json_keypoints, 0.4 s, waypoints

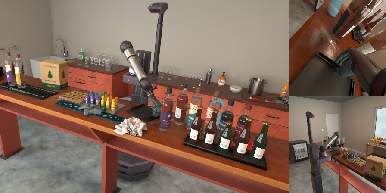R 515 380 27, 1 0 -100, 29 96 0, 13, tips 15 35 125, 20 63 125, 3 64 125, -13 63 121, -27 60 110. Base. Camera 1826 761 674, -88 -32 -35, -37 92 9
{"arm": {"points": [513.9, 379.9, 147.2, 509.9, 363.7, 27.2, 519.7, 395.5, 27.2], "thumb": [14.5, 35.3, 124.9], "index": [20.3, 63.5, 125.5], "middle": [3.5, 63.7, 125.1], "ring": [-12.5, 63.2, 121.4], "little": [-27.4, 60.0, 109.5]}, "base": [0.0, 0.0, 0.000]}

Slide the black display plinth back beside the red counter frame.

{"arm": {"points": [481.2, 393.4, 146.3, 479.9, 383.7, 26.3, 482.5, 403.6, 26.4], "thumb": [18.0, 66.2, 111.9], "index": [20.1, 47.7, 119.9], "middle": [3.9, 54.9, 121.7], "ring": [-11.7, 59.8, 120.4], "little": [-27.4, 60.1, 109.5]}}
